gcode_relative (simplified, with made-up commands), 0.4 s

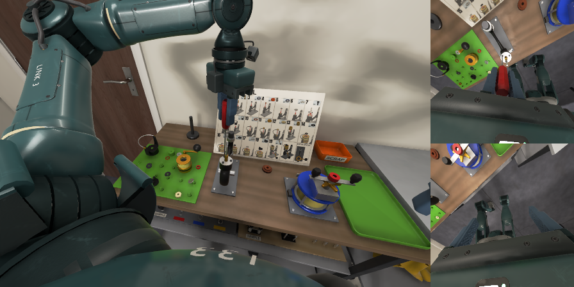R 317 -154 317, 0 0 -100, 0 -100 0, 110. L 383 231 286, 0 0 -100, -34 -94 0, 23. Base. Head 37 40. Camera 97 51 481, 61 46 -64, 60 -80 0

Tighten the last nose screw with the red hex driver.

T2 G91 G1 X0.2 Y0.2 Z-0.3 A-0.1 B-0.1 C47.1 S0.4
